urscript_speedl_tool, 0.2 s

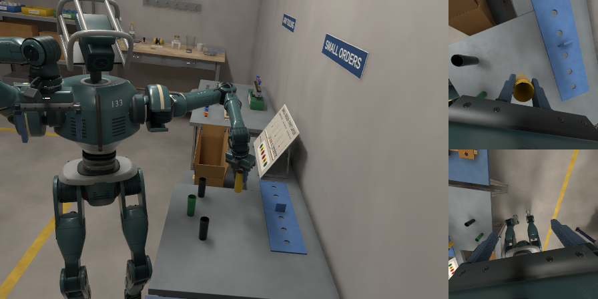R -387 384 753, 0 100 0, -94 0 -35, 110. L 146 684 1145, 15 97 20, 83 -1 -56, 32. Base. Camera 1685, 5 44 90, 99 -12 0

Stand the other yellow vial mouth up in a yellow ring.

speedl(in_tool([0.000, 0.000, 0.000, 0.00, 0.00, 0.00]), a=5) # right
rq_move(0) # right
speedl(in_tool([0.000, 0.000, 0.000, 0.00, 0.00, 0.00]), a=5) # left
rq_move(253) # left
set_base([-0.065, 0.016, 0.05])
